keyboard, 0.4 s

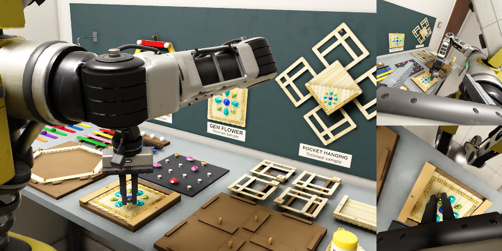R -130 443 771, 0 100 0, -99 0 -16, 12. L -476 55 834, 97 22 -7, -5 -12 -99, 110. Base. Camera 1288, 1 32 95, 100 -2 0

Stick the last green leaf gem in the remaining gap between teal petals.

R> f4 x4
